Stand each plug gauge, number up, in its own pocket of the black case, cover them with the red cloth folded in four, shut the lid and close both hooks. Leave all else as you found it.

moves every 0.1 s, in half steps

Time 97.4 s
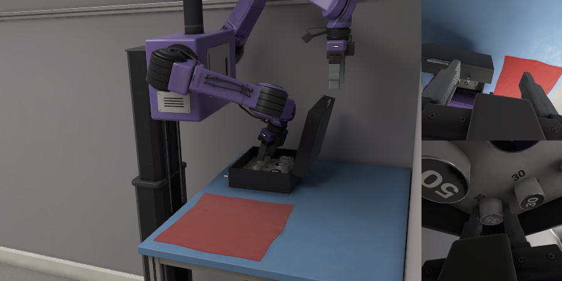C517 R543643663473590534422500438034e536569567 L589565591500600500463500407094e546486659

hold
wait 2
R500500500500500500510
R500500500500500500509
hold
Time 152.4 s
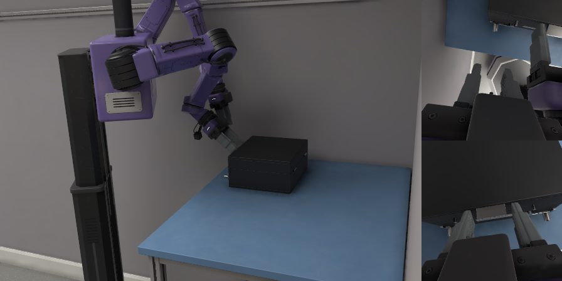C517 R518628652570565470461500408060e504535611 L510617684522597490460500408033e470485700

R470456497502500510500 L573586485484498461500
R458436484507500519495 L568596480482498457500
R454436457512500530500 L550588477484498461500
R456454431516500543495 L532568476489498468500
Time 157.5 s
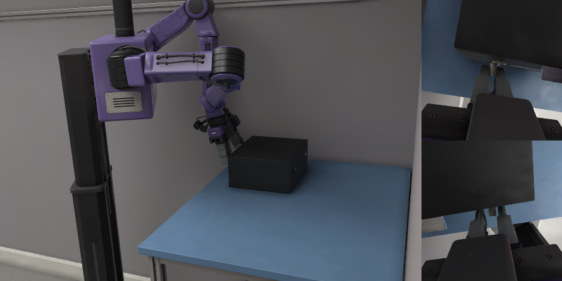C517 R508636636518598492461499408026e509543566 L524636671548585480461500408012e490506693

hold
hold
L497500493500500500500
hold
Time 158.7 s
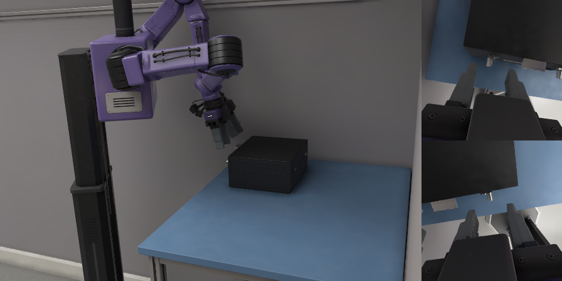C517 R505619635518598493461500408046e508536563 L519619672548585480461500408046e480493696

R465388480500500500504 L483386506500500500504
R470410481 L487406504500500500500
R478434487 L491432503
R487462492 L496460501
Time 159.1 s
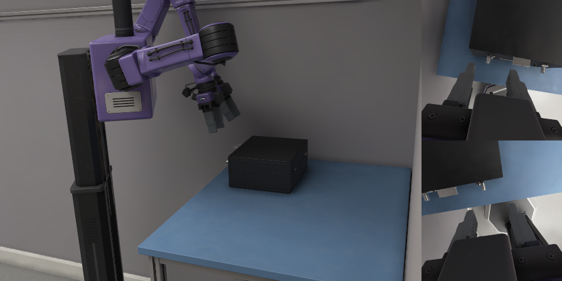C517 R500605633519598493461501408050e504527558 L517605673548585480461500408050e464481700

hold
hold
hold
hold
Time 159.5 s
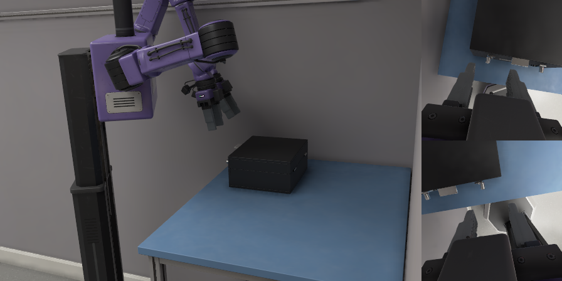C517 R500604632518598492461500408050e504526557 L517604673548585479461500408050e461480700

hold
hold
hold
hold
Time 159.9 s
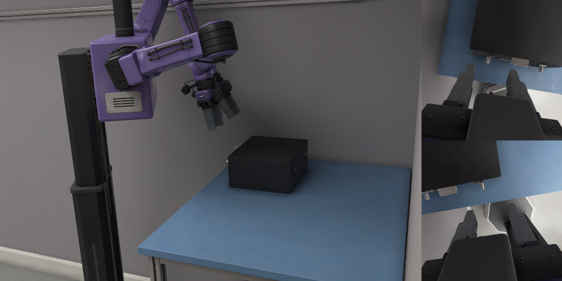C517 R500604632518598492461500408050e504526557 L517603673548585479461500408050e461480700

hold
hold
hold
hold
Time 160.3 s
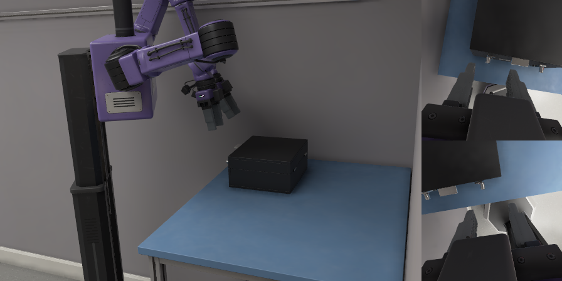C517 R500604632518598492461500408050e504526557 L517603673548585479461500408050e461480700

done
